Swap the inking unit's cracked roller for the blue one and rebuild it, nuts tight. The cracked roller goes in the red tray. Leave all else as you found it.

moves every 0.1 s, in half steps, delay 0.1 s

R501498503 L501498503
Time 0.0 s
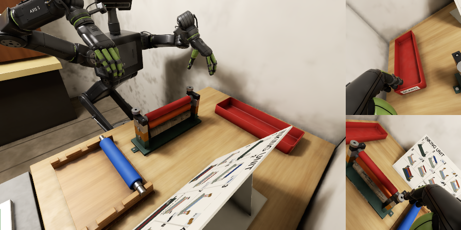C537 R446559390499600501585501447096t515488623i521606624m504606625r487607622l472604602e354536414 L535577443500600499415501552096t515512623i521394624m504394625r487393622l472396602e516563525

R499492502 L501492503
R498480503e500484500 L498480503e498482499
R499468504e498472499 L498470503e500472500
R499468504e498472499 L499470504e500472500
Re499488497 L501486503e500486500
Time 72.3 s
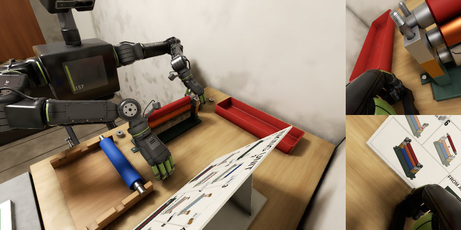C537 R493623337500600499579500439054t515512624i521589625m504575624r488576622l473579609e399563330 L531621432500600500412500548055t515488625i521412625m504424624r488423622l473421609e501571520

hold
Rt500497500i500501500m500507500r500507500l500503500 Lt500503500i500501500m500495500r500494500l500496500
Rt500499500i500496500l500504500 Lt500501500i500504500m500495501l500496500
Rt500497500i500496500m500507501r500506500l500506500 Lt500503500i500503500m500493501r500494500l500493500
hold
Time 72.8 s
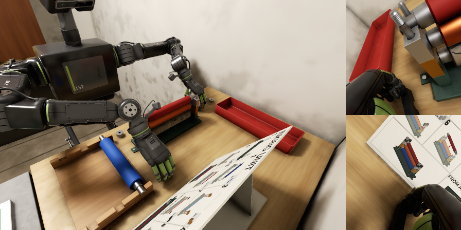C537 R493623337500600499579500439063t515508624i521589625m504583625r488585622l472586610e399563330 L531621432501600500412501548062t515491625i521412625m504417625r488416622l472414609e501571520

hold
Rm500501500l500501500
Lt500503500i500498500m500497500r500497499l500498499
R496480500501500497500 L496488500
R496458500503502496500t500501500r500499500l500499500 L497476499t500504500i500496500m500496500r500496500l500497499
R498430501504502495500t500507500i500496500m500498500 L497468499
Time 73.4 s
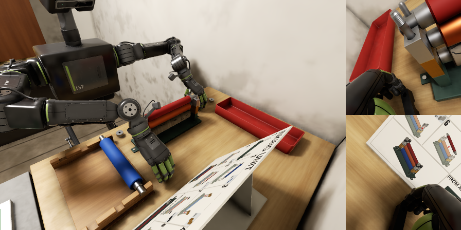C537 R493621337501600500579499439067t515506624i521588625m504587625r488588622l472589609e398561330 L530620432500600500412500548070t515496625i521411625m504411625r488410621l472409608e501571520

R497408504506504494500t500503500i500497500r500498500 L498466501r500498500
R499398514510504492500t500507500i500496500m500497500r500498500l500500499e492448507 L498476501l500499500
R501400534513506491500t500502500l499502499e496454509
R505418559514508488500t500506500i500496500m500498500r500496500l499500499e505464513 L498496501
R509442582514508488500t500501500m500497500r500498500l499501499
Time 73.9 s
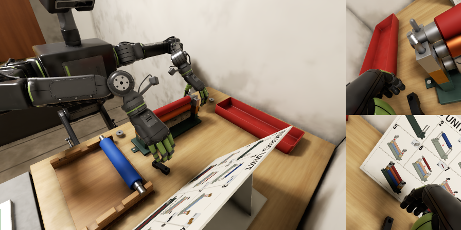C537 R493599341507600507576499435056t515513624i521583625m504584625r488586622l473584611e396552331 L530614432500600500412501548074t515498625i521408625m504409625r488408621l472406608e501571520

R511456594516508487500t500506500i500497500r500495500l499499498
R510464600516508487500t500501500m500498500r500498500l499501499
R510468602515508485500t500502500i500498500r500495500l500498498
R510470602516508484500t501511498i500493499m500496499r500494500l500496499
R509476600517508486500t500502500i500495500m500495500l500498499
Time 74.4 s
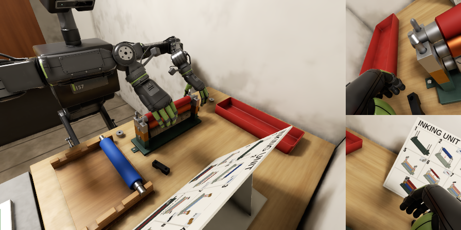C537 R497588366520596519571499430049t515517624i521579625m504581625r488580622l473581610e401546336 L531614432500600500412501548074t515498625i521408625m504409625r488408621l472407608e501571520

R509486598516506487500m500495500l500498500
R507514574510504490500t500499500m501500500
R504544537506502494500t500510499i500496500m500499500l500498500
R500554512t500502500i500499500m500499500
R497546499t500496500i500501500m500497500
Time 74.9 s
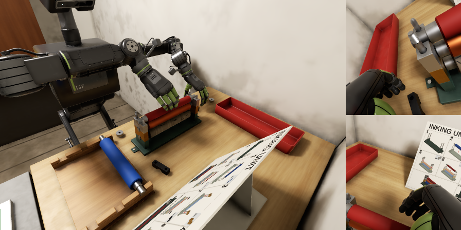C537 R500589387531591528567500426037t515523624i521574625m504577625r488575622l473577609e409547342 L531614432500600500412501548074t515498625i521408625m504409625r488408621l472407608e501571520

R496526497m500498500
Rm500499500
R496498502
Rt500503500i500497500m500497500r500496500l500496500
R497498499t500511500i500489500m500488500r500487500l500488500
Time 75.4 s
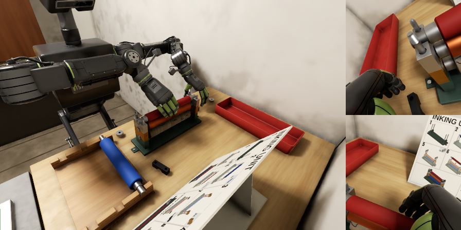C537 R500595387531591529567501426040t515519624i521574625m504574625r488575622l473576609e409550341 L530614432501600500412501548074t515498625i521408625m504409625r488408621l472407608e501571520

Ri500489500r500487500l500488500
Rt500510500m500495500r500494499l500495500
Rt500502499i500498499m500500499r500497499l500497500
Rt501514496i500493498m500497498l500499500
R496498502500502500500t502524492i500487496m500494498r500497499
